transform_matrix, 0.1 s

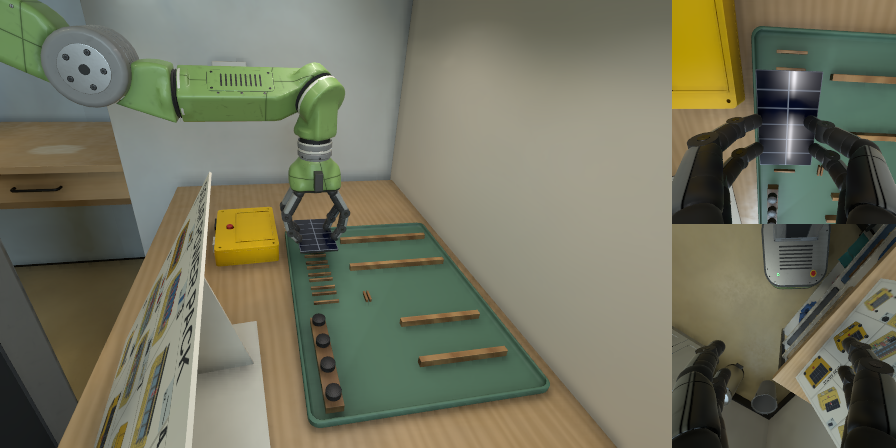R 378 -90 1058, 0 0 -100, 0 100 0, 126, tips 18 -74 147, 18 74 147, -18 74 147, -18 -74 147. L 333 532 882, 1 0 -100, 63 78 0, 45, tips 18 29 146, 18 -32 146, -18 -32 146, -18 38 147. Base. Camera 736 78 1237, -53 69 -49, 78 63 5
right matrix: -1.000 0.000 -0.002 0.378 0.000 1.000 -0.001 -0.090 0.002 -0.001 -1.000 1.058; gripper: 0.126; thumb: 0.018 -0.074 0.147; index: 0.018 0.074 0.147; middle: -0.018 0.074 0.147; ring: -0.018 -0.074 0.147
left matrix: -0.779 0.627 0.007 0.333 0.627 0.779 -0.001 0.532 -0.007 0.004 -1.000 0.882; gripper: 0.045; thumb: 0.018 0.029 0.146; index: 0.018 -0.032 0.146; middle: -0.018 -0.032 0.146; ring: -0.018 0.038 0.147
base: 0.000 0.000 0.000

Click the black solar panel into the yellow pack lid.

right matrix: -1.000 0.000 -0.001 0.378 0.000 1.000 -0.001 -0.090 0.001 -0.001 -1.000 1.058
left matrix: -0.783 0.622 0.002 0.282 0.622 0.783 -0.002 0.535 -0.003 -0.001 -1.000 0.882; gripper: 0.030; index: 0.018 -0.025 0.145; middle: -0.018 -0.026 0.145; ring: -0.018 0.026 0.145
